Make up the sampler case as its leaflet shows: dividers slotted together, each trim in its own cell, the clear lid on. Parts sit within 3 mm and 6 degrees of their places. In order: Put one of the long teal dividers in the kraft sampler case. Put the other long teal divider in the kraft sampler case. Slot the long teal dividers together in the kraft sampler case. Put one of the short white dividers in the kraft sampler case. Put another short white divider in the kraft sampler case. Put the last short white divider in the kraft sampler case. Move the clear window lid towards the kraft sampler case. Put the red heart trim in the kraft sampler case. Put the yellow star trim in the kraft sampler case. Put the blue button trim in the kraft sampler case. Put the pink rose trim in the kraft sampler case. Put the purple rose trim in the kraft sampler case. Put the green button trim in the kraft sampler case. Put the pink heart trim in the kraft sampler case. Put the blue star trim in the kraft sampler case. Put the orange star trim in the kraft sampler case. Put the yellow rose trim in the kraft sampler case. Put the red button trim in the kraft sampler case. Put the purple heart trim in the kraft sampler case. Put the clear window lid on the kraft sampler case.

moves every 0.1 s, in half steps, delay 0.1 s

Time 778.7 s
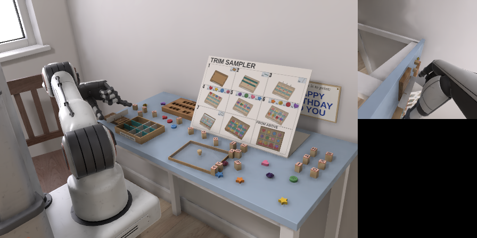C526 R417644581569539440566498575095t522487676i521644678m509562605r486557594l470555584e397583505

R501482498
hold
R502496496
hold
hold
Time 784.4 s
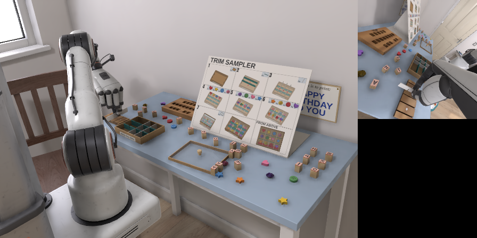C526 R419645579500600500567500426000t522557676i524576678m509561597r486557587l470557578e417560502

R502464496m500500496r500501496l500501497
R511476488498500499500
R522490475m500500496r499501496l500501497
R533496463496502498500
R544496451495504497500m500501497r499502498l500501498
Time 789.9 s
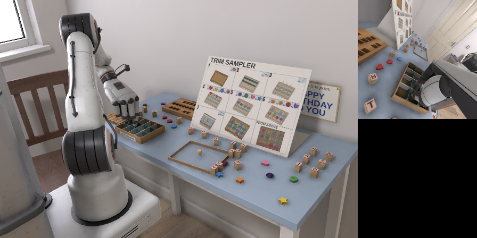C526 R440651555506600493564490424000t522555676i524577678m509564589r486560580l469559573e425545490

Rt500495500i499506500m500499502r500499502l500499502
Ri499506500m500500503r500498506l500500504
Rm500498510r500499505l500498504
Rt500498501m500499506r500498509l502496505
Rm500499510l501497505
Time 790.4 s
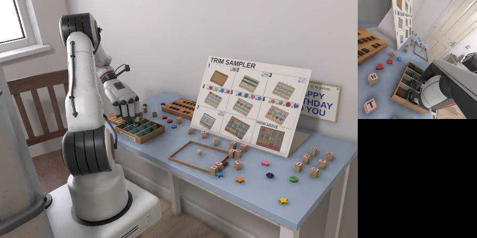C526 R440651555506600493564490424002t521550676i523584678m509562597r486558587l469556578e425545490

Rm500500507r500499506l501500503
Rm499500507r500500503l501500503
Rr500500502
R499494497l500500503
R499488497
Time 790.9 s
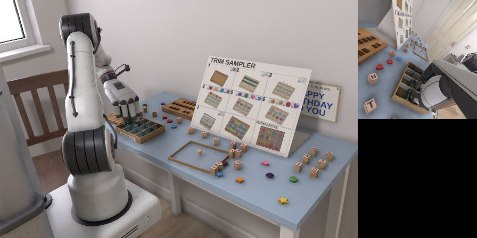C526 R440651555506600493564490424003t521549677i523584678m508562605r486557593l470555583e425545490

R501482498
R501472498
R501464498
R499460497
R501462498
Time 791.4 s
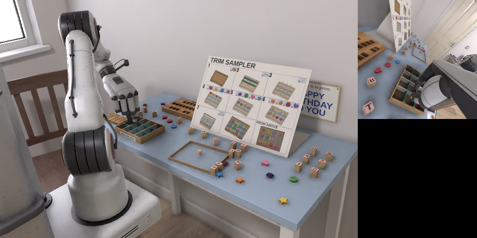C526 R440642555506600493564491424003t521549677i523584678m508562605r486557593l470556584e426543488

R501476498
hold
hold
hold
hold
Rt500498500i499504501
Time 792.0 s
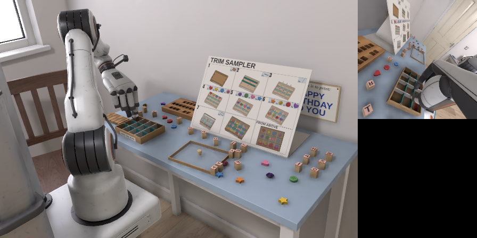C526 R440640555506600493564491423003t521549677i523584678m508562605r486557593l470556584e426542487

Rt499485503i498519504
Rt499462503i497540503
Rt501451500i499547499
Rt501454496i501543495
Rt500471495i501525495
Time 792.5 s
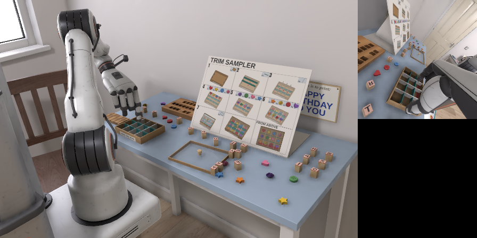C526 R440641555506600493564490423080t522498678i521637679m508562606r486557593l470556584e426542487

Rt500486497
hold
hold
hold
R514498487502500501500t500509502i500490502
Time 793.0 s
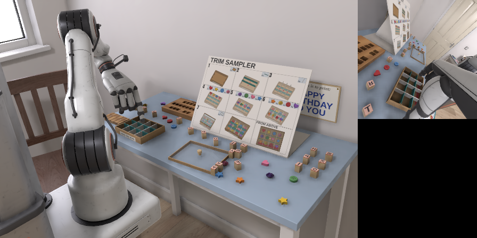C526 R440641555506600493564490423100t522484675i521648676m508562606r486557593l470556584e426542487

R530496473503502504500t500515502i500484502
R547496457t500515501i500485501
R562496446503504504500t500510500i500489500
R574496435503506504500t500509500i500489500
R585496423503506504500t500511500i500489500
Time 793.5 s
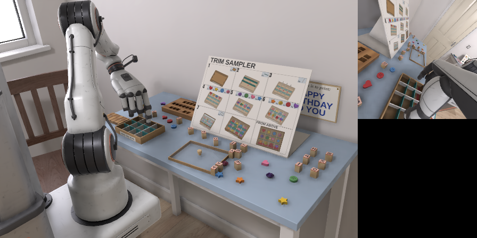C526 R456640541502600496561495421066t522505677i522624678m508562606r486557593l470556584e433534476

R587498419503504504500t500510500i500489500
R588500417502504501500t500509499i500489495
R586500416500506500500t500509499i500488488
R585502416t499509496i501488481
R585502416499504497500t500509490i502489484
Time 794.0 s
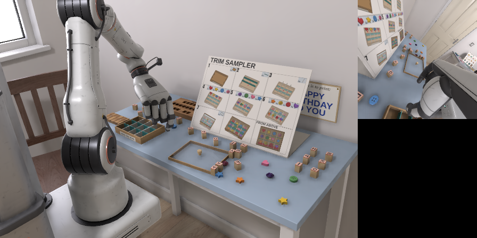C526 R477641521499600498559499419042t522520675i522604665m508562606r486557593l470556584e440525459

R586502414499504497500t501510482i502490491
R586502414499504497500t501506486i502492497
R582504416t501505489i501496500
R570502426498502495500t501508495i500497500
R558502440t499500502i499499500
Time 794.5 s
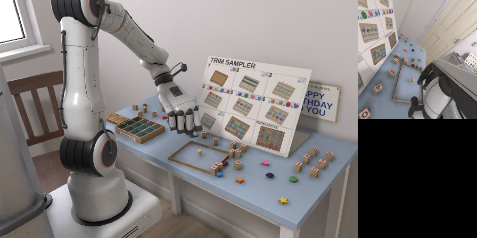C526 R499642499500600499556499417024t523533656i525594657m508562605r486557593l470556584e442522446

R543500457496502495500t499501502i500496499m500500498r500500499l501500499
R529500470t500501498i500499500m501500500r500500501l501500500
R515500485t502508496m500500501
Rt500499499i500499500m500500501r499500500
Rt501503500i500499500
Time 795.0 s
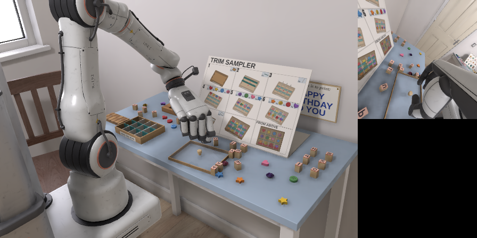C526 R506643492501600497556497417018t524537655i524592657m509561605r486557594l470556584e443522444

Rt500501500
Rt501505498i501497499m500501498r500500498l500500499
Rt500501500i500500499m500501501r501500500l500500501
R501506498t501502500i500501500l500500501
R499520497501502498500t500501500r500500501
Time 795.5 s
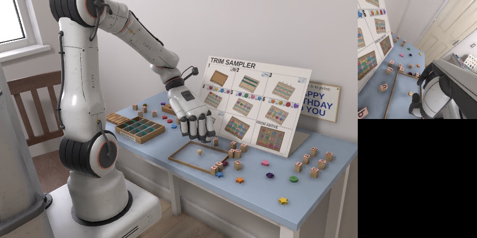C526 R506644492502600497556497417016t524540655i525592656m509562605r486557593l470556585e443522444

R499530497
R499532497
R499524497
hold
hold
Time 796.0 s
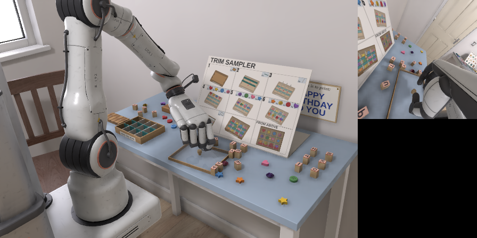C526 R506650492502600497555496417015t524541654i525593656m509562606r486557594l470556585e445523448

hold
R501500498
R501506498
R503514499
R503518499
